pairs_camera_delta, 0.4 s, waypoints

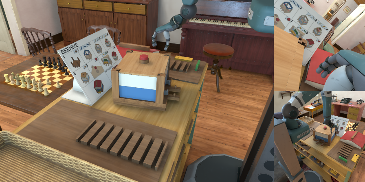R 126 -245 1144, -9 83 56, -77 -41 48, 58, tips 15 10 124, 21 83 126, 4 83 125. Base. Camera 611, 0 -85 -53

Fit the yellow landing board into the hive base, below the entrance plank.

position x=+80 y=-10 z=+126 rotation rx=-3.3 ry=+16.8 rz=+16.8 grip=+1 thumb thumb_x=+0 thumb_y=+0 thumb_z=+0 index index_x=+0 index_y=+1 index_z=+0 middle middle_x=+0 middle_y=+0 middle_z=+0 | base forward=+0 left=+0 turn_left=+0.0
